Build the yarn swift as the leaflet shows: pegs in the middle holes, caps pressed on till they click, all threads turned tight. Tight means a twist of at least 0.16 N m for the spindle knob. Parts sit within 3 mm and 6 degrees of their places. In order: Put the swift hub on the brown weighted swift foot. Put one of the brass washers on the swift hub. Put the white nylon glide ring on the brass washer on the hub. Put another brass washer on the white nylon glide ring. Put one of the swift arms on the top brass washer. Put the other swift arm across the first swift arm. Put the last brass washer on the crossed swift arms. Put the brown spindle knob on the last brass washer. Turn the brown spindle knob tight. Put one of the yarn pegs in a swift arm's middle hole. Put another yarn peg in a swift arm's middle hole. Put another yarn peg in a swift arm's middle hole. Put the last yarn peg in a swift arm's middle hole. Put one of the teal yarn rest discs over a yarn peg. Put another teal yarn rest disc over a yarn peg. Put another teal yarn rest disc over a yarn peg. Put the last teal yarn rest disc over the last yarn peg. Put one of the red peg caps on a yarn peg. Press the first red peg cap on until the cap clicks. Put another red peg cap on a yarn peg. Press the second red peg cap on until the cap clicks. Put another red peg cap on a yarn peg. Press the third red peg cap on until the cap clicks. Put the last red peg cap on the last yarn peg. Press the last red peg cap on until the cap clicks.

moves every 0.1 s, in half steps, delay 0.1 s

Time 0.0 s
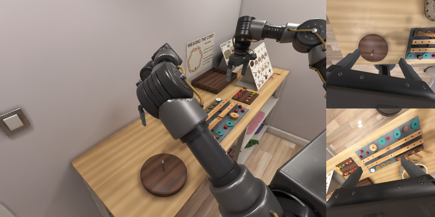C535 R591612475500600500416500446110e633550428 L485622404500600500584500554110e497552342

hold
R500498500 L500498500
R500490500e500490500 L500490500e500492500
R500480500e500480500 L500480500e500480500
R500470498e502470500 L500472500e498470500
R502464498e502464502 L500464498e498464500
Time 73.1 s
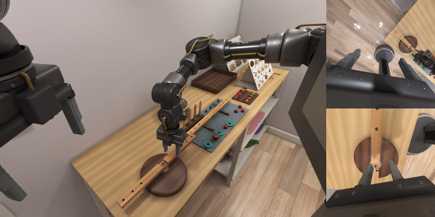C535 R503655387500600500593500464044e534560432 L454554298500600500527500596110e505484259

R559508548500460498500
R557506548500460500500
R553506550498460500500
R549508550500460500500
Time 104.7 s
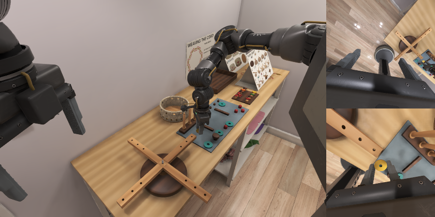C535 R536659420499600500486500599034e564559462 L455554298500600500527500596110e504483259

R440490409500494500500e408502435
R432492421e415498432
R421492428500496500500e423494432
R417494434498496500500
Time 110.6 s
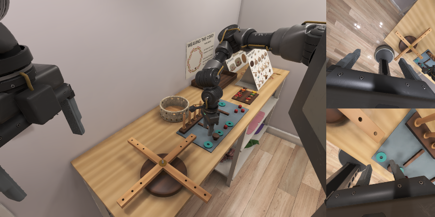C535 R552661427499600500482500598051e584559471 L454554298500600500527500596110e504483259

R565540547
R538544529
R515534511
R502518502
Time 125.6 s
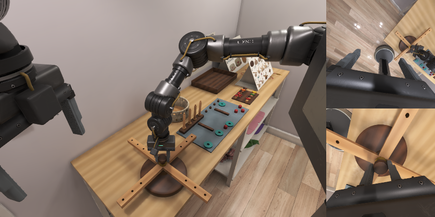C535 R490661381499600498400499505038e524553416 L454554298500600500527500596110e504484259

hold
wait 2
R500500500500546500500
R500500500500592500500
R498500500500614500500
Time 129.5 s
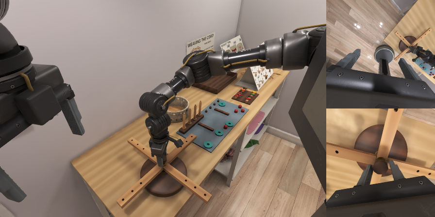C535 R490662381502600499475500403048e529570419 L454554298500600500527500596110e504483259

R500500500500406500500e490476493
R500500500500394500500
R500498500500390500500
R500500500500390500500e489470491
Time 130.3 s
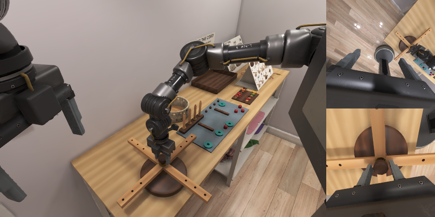C535 R490662381501600502593499462048e525559415 L454554298500600500527500596110e504484259

R500500500500392500500
R500498500500392500500
R500500500500392500500
R500498500500392500500e496482496
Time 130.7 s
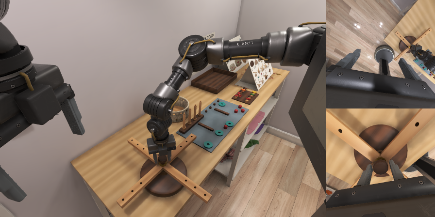C535 R490662381499600502593500538048e524553413 L454554298500600500527500596110e504483259

R500500500500392500500e498494500
R498498500500392500500e502502506
R500500500500392500500e503502508
R500500500500392500500e502504506
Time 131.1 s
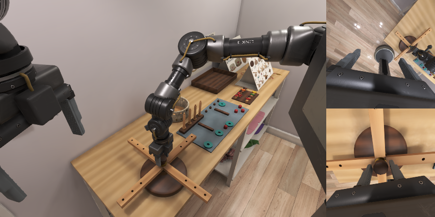C535 R490662381498600501541500591048e524553414 L454554298500600500527500596110e504484259

R500500500500392500500e502498504
R500500498500392500500e502500504
R500500498500392500500e502494502
R502500500500390500500e502498504
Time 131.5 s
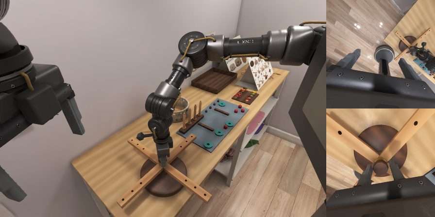C535 R490662380498600500465499594048e524553415 L454554298500600500527500596110e504484259

R500498500500390500500e502506506
R502500500500392500500
R500500500500392500500e500500500
R500498500500392500500e500502500
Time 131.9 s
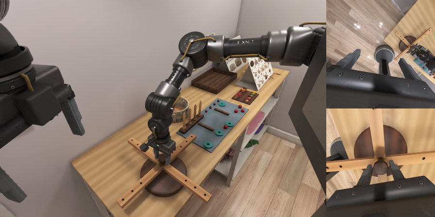C535 R490662381498600498409499542048e524552415 L454554298500600500527500596110e505484259

R502500500500416498500e502510502
R500500500500456500500
R500500500
hold
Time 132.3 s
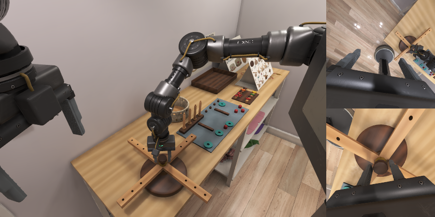C535 R490662380500600498400499495048e525553416 L454554298500600500527500596110e504484259

hold
R500500500500500500460
R500500500500500500460
R500500500500500500460
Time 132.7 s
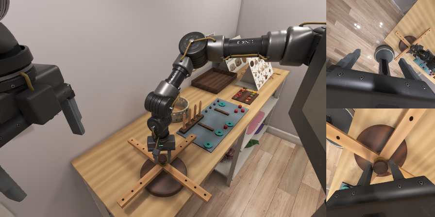C535 R490662381500600498400499495039e525553416 L454554298500600500527500596110e504484259

R500500500500500500490
R500500500500500500490
R500500500500500500490
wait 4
R500500500500544500500
R500500500500586500500
R500500500500608500500
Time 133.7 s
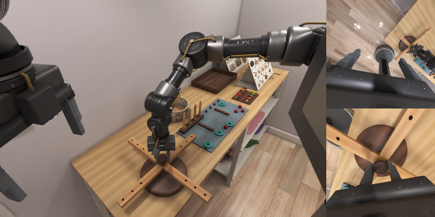C535 R490662381499600498401499515038e525555417 L454554298500600500527500596110e504484259

R498500500500608500500
R498500500500608500500
R498500500500608500500
R500500500500608502500
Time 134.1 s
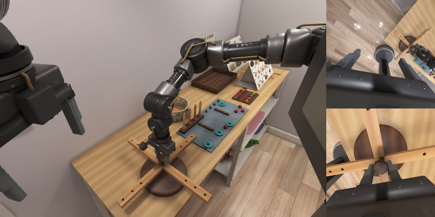C535 R490662381498600499439500579038e527562419 L454554298500600500527500596110e504484259

R500500500500610502500
R500500500500608500500
R500500500500610500500
R500500500500610500500
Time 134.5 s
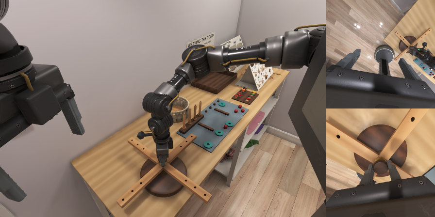C535 R490662381498600501512499599038e529567420 L454554298500600500527500596110e504484259

R500500500500608500500e502512496
R500500500500608502500e498500496
R500500500500610502500e494492494
R500500500500608500500
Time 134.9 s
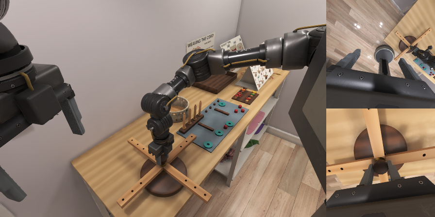C535 R490662381499600502578500562038e529568419 L454554298500600500527500596110e504484259

R500500500500608500500e498500496
R500500500500608500500e498500496
R500500500500610500500e496494496
R500500500500608500500e500498500
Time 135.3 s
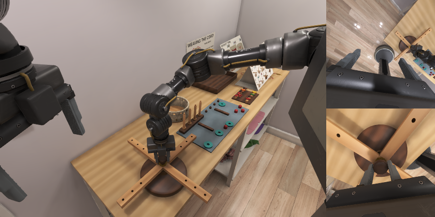C535 R490662381501600502600499490038e528569418 L454554298500600500527500596110e504484259

R500500500500608500500e500498500
R500500500500608500500e502502502
R500500500500610500500e502500502
R500500500500610500500e504504504
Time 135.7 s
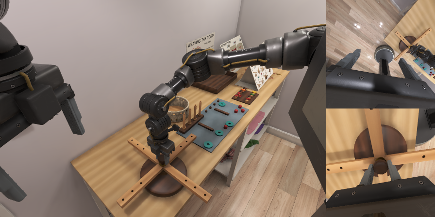C535 R490662381502600501565499424038e528569418 L454554298500600500527500596110e504484259

R500500500500610500500e502500504
R500500500502610500500
R500500500502602500500
R500500500500566500500
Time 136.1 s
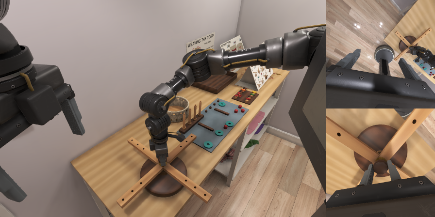C535 R490662381503600499493499400038e529571419 L454554298500600500527500596110e504484259

hold
hold
hold
hold
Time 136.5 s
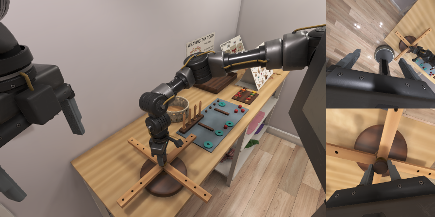C535 R490662381503600499473499404038e530572419 L454554298500600500527500596110e504484259

R500500500500500500510
hold
hold
hold
R502500498502478500500e496488498
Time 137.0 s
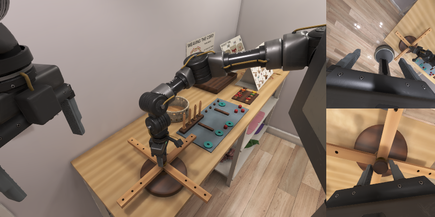C535 R490662381503600499473499404048e530572419 L454554298500600500527500596110e504484259

R502500500500436500500
R500500500500404500500
R498500500500394500500
R500500500500390500500e489470491
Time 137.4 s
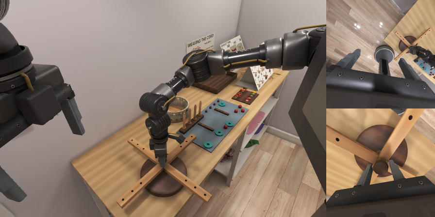C535 R490662381503600500521500402048e528568418 L454554298500600500527500596110e504484259

R500498502500392500500
R500498500500392500500
R500500498500392500500
R500500500500392500500
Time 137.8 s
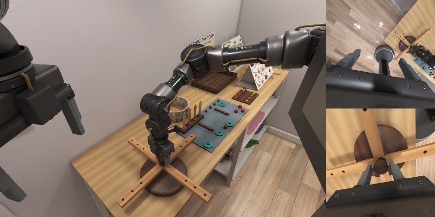C535 R490662381502600502583500444048e526562416 L454554298500600500527500596110e504484259

R500500502500392500500e492468493
R500498500500392500500
R500498500500390500500
R500498498500390500500
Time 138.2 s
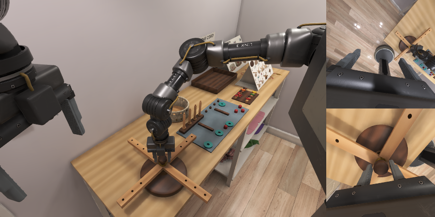C535 R490662381500600503598500518048e524556414 L454554298500600500527500596110e504484259

R500500502500392500500
R500500500500392500500e498484498
R500500500500392500500e502494504
R498498500500392500500e502496504
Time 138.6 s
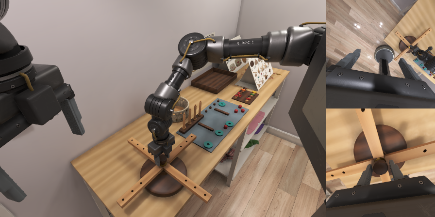C535 R490662381498600502558500582048e524553414 L454554298500600500527500596110e504484259

R500500500500392500500e502502506
R500500498500392500500e502500504
R500500500500392500500e502498504
R500498500500392500500e502504506
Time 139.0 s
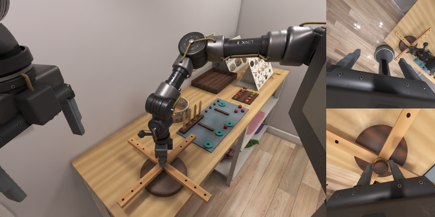C535 R490662381498600500484500599048e524553414 L454554298500600500527500596110e504483259

R502500500500392500500e502504506
R502500500500390500500e500500502
R500498500500392500500e500496500
R500500498500392500500e498496496
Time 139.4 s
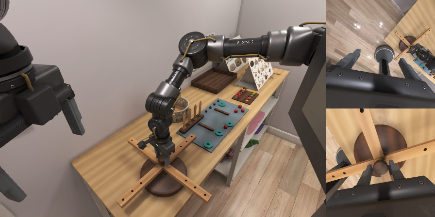C535 R490662381498600499420499559048e524553415 L454554298500600500527500596110e504484259

R500500498500392500500e500504500
R500500500500414500500
R502500502500456500500
hold
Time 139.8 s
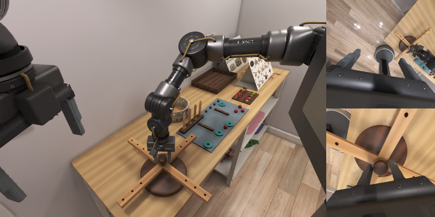C535 R490662380499600498400499498048e524552415 L454554298500600500527500596110e504484259

hold
hold
R500500500500500500460
R500500500500500500460
R500500500500500500460
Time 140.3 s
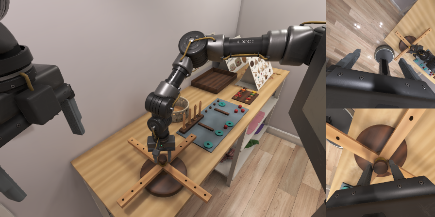C535 R490662381499600498400499496041e524552415 L454554298500600500527500596110e504484259

R500500500500500500490
R500500500500500500490
R500500500500500500490
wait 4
R500500500500546500500
R500500500500590500500
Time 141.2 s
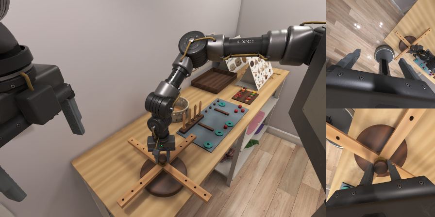C535 R490662381499600498400499498038e524553415 L454554298500600500527500596110e504484259

R500500500500612500500
R500500500500614500500
R500500500500614500500
R500500500500614500500
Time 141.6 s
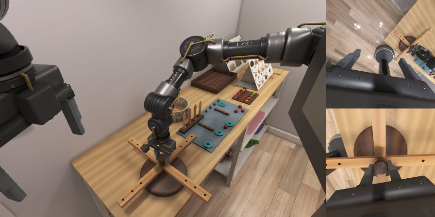C535 R490662381498600499428499569038e526559418 L454554298500600500527500596110e504484259

R500500500500616500500
R500500500500616502500
R500500500500614502500
R500500500500612500500
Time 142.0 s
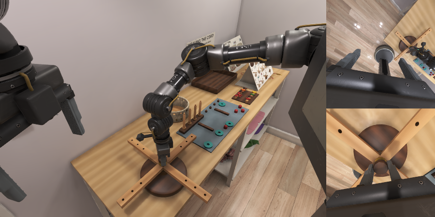C535 R490662381498600501501499600038e528566420 L454554298500600500527500596110e504484259

R500500500500614500500e504522496
R500500500500614500500
R500502500500614500500e500506496
R500502500500614502500e498500496
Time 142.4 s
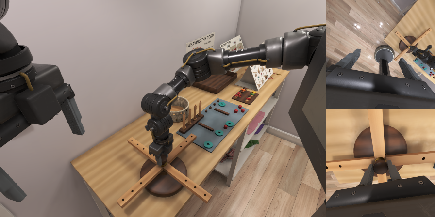C535 R490662381499600502573499568038e529569419 L454554298500600500527500596110e504484259

R500502500500614500500e496498494
R500502500500616500500e498496496
R500502500500614502500e500500500
R500502500500614500500e498498498
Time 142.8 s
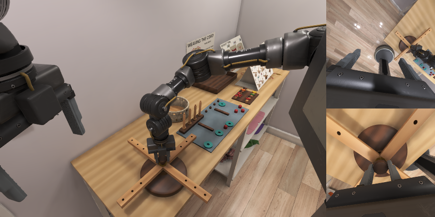C535 R490662381501600502600499494038e528569418 L454554298500600500527500596110e504484259

R500502500500614500500e500500500
R500502500500606502500e498498500
R500502500500572500500
R502500500500532500500
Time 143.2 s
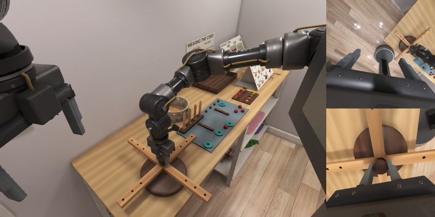C535 R490662381502600501569500428039e528568418 L454554298500600500527500596110e504484259

hold
hold
hold
hold
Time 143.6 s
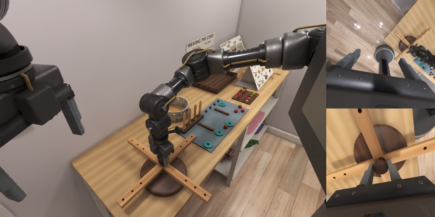C535 R490662381502600501565500424038e528569418 L454554298500600500527500596110e504484259

R500500500500502500510
hold
hold
hold
R500496500
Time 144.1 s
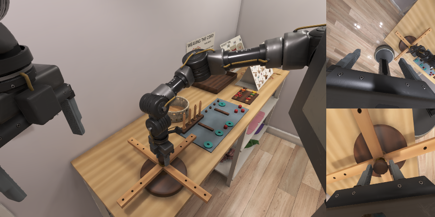C535 R490662381502600501564499423048e528569418 L454554298500600500527500596110e504484259

R500478500e496476504
R504456502e491452509
R517438515500494500500e498436528
R534434533502484498500e509430545
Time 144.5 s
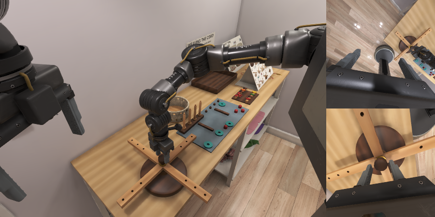C535 R491655382502600501565500424048e528561421 L454554298500600500527500596110e504484259

R554452554502474496500e522446560
R573478569502468496500e539468575
R578494582502464496500
R576498584504462496500
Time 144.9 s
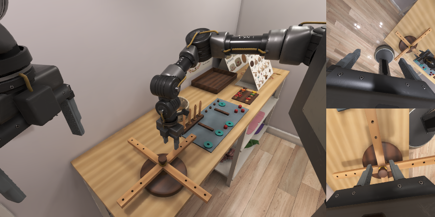C535 R504648395503600504579500439048e535552435 L454554298500600500527500596110e504484259

R574500586504462496500
R570500585504462496500
R564500587504462496500
R562500591506462498500e564484561
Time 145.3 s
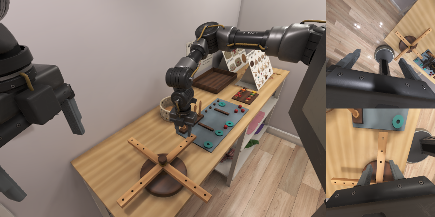C535 R518648413503600508593500463048e547550450 L454554298500600500527500596110e504484259

R560500591506464498500
R557500592504464498500
R551500594504464498500
R549500596506462498500
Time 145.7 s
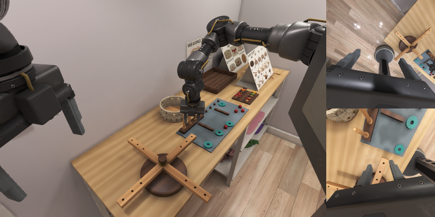C535 R530648432501599512599500489048e563548462 L454554298500600500527500596110e504484259

R545500598506462500500
R543500597506462500500
R541498599506464500500
R539498601504462500500
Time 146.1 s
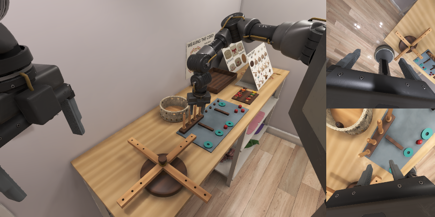C535 R538648452498599515599500516048e582547471 L454554298500600500527500596110e504484259

R535500603504462500500
R535500605506462502500
R529500600506464502500
R525498594504466502500
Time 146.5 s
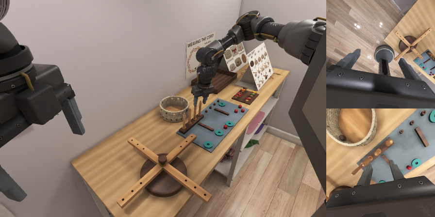C535 R545648474492598517591500541048e600547476 L454554298500600500527500596110e504484259

R519498574504474502500e546494505
R512498553504482502500
R504498526502490502500
hold
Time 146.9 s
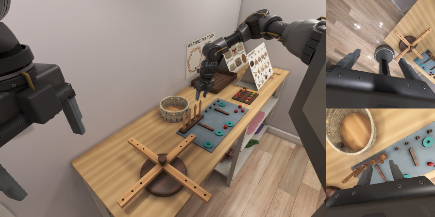C535 R548648485489598517584500554048e607546476 L454554298500600500527500596110e504484259

R500500500
R500500500
hold
hold
R500514500500500498479
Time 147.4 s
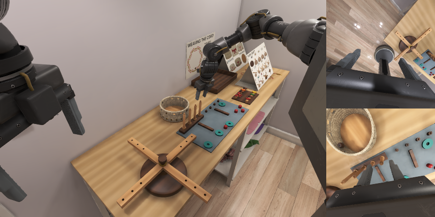C535 R548648485488598517584501554048e607546476 L454554298500600500527500596110e504484259

R500530502
R500542502
R498542500e488526497
R500540498
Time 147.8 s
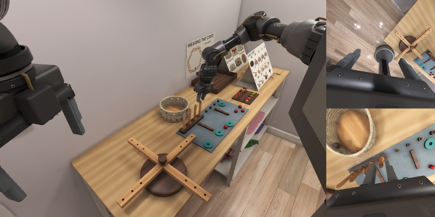C535 R548656486489598517584500554027e604550476 L454554298500600500527500596110e504484259

R502536500
R500526500
R500516500
R500508498
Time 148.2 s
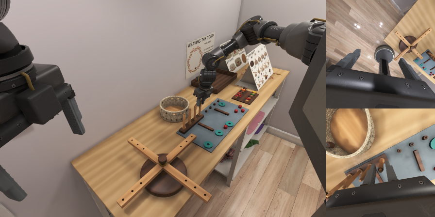C535 R548662486489598517584500554027e602553476 L454554298500600500527500596110e504484258

hold
hold
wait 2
R500500500500500502473
hold
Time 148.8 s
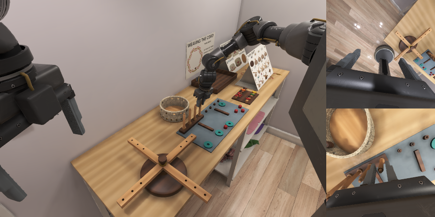C535 R548662486489598517584500554027e602553476 L454554298500600500527500596110e504484258

hold
hold
hold
hold
R500480500
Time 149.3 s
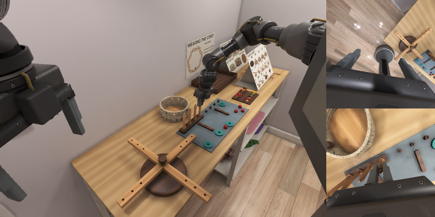C535 R548662486488598517584501554013e602553476 L454554298500600500527500596110e504484258

R500460500
R498440500
R496428500
R488412501500498498500
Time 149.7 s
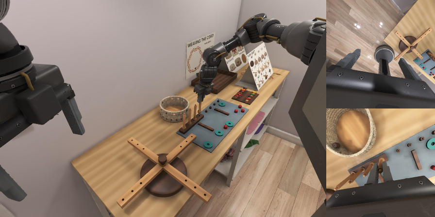C535 R547651486488598517584501554013e607549476 L454554298500600500527500596110e504484258

R472402504
R445410508500496498500e466464498 Le502500500
R419432508500494498500
R398462503500490500500
